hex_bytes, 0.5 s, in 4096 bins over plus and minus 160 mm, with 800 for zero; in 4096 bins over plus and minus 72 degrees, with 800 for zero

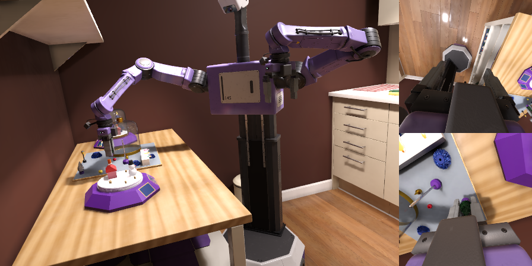R -447 361 1233, -1 100 0, 0 0 -100, 25. L 280 156 1021, 0 100 0, -96 0 -28, 94. Base. Camera 459, -3 24 97, 99 10 0

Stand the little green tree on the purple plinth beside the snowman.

BAAC7662D804808B20FDE800800800800800800000800800800
